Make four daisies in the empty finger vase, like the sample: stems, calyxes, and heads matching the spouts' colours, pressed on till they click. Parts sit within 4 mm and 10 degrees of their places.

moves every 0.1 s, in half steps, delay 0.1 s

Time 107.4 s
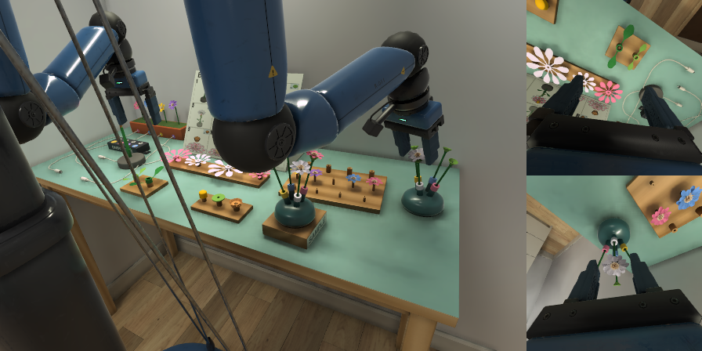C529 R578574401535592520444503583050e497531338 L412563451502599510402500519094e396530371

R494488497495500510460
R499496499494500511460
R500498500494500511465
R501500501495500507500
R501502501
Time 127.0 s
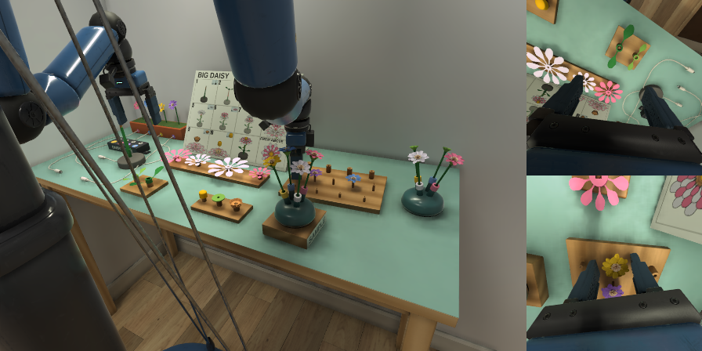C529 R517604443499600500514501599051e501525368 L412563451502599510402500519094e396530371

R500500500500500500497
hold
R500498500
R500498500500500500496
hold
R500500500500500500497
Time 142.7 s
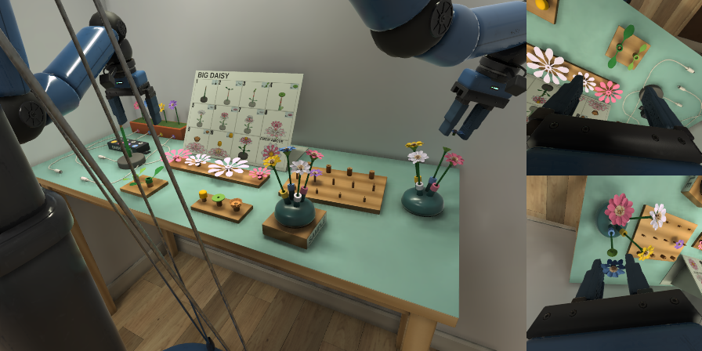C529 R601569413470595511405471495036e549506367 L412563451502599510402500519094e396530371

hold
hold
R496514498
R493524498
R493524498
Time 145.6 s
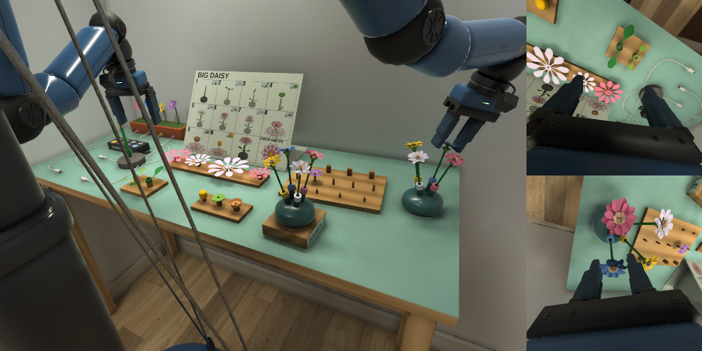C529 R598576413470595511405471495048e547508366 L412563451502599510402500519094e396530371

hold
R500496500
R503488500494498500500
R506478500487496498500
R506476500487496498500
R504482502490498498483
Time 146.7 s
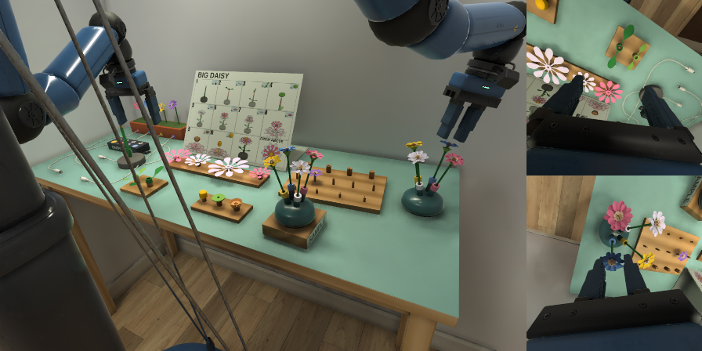C529 R600571413472596494404472495024e550502373 L412563451502599510402500519094e396530371

R501500501487496498500
R500504500
R497510497
R497512497
R497510497
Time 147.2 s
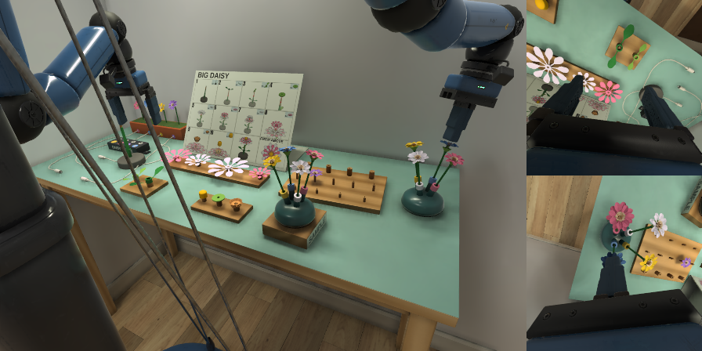C529 R600572413474595486404473494000e551499376 L412563451502599510402500519094e396530371

R496510498
R496514498
R494518497
R494520497
R494520497
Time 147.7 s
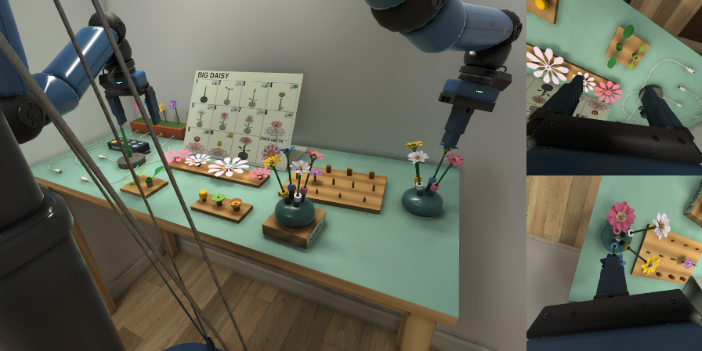C529 R599574413474596486404473494000e551499376 L412563451502599510402500519094e396530371

R492522494
R490524492
hold
hold
R497500497
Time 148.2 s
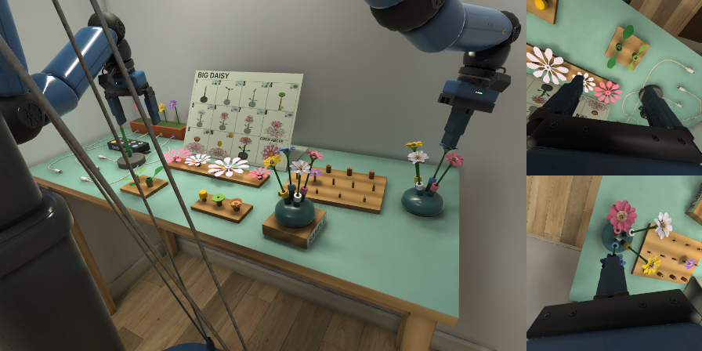C529 R599575413475596487404474494000e551498376 L411563451502599510402500519094e396530371

R501480499
R506472503500502500500
R503472500500504497500
R495478494502510493500
R490482492503518486520
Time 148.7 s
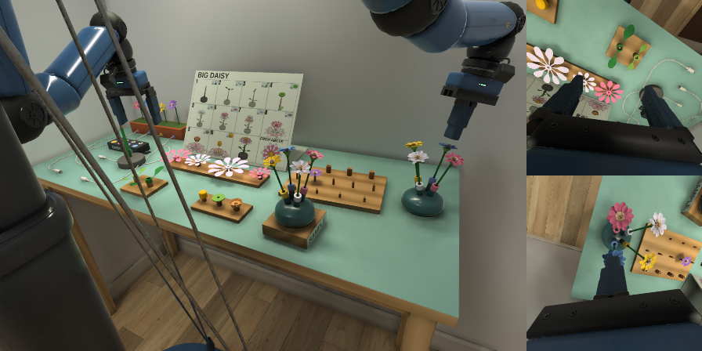C529 R600570413475596486404474496000e550500375 L412563451502599510402500519094e396530371

R489484491505524482500
R489486491507528480538
R490488492508528482500
R489488494508528482540
R489490494511530482500
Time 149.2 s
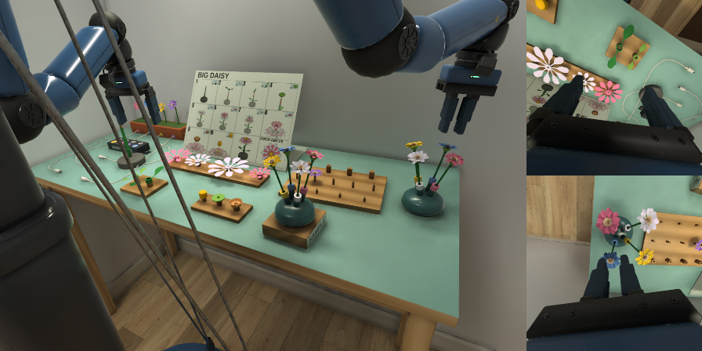C529 R597566411489599496402490517029e539513367 L412563451502599510402500519094e396530371

R489490494511530482527
R490490495512530484500
R490492495512530484518
R489492494513528485500
R489492494516528485511
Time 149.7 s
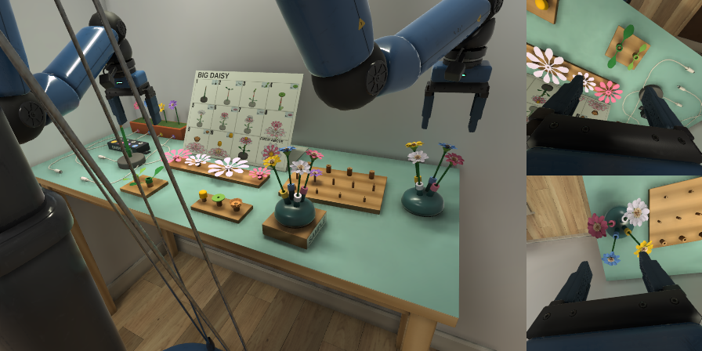C529 R595563409506600507410502544083e528522360 L412563451502599510402500519094e396530371

R489492494516530485500
R487492495516528485500
R487490495518528487500
R486488494519528488500
R485486492517526489500
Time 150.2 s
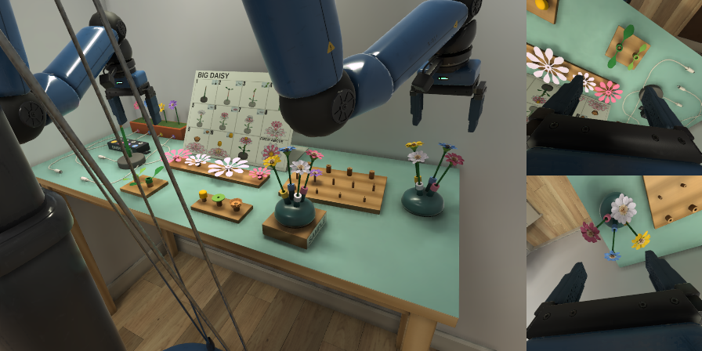C529 R591560408524595519426505568094e516527352 L412563451502599510402500519094e396530371

R485486492516522491500
R486488494513514494500
R487490495507508496500
R494494497
R499498499
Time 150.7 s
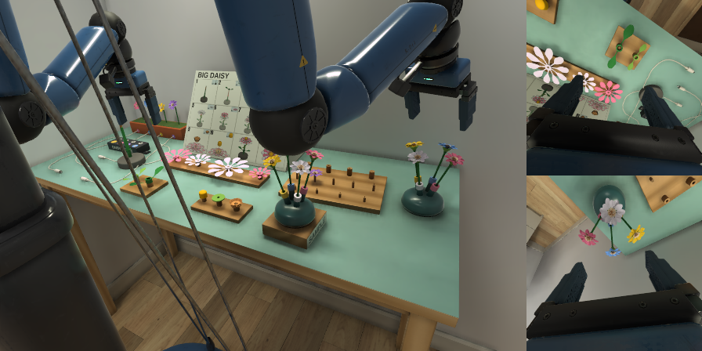C529 R587557406534590526440500580094e507530345 L412563451502599510402500519094e396530371

hold
R500500500
hold
hold
hold
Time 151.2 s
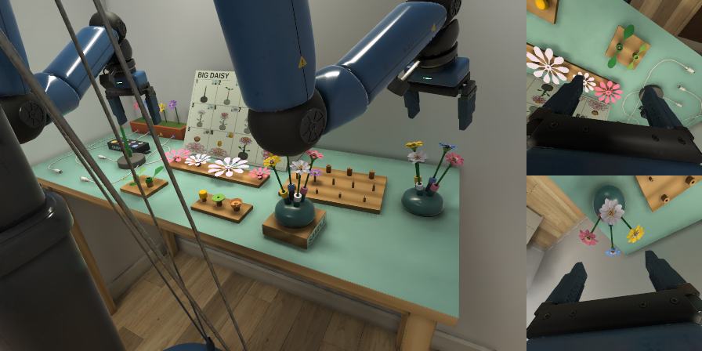C529 R587557406535590526440500580094e507530345 L412563451502599510402500519094e396530371

hold
hold
hold
hold
hold
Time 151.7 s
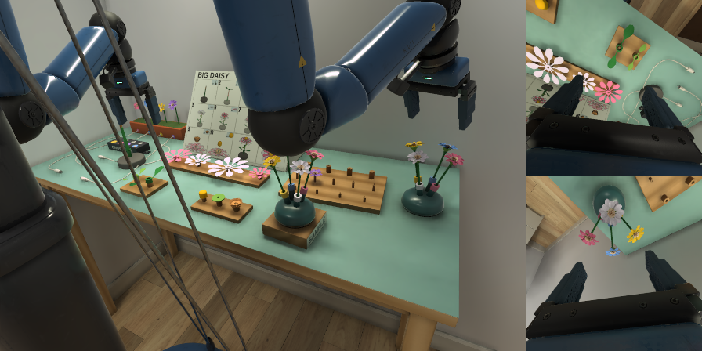C529 R587557406535590526440500580094e507530345 L412563451502599510402500519094e396530371

done
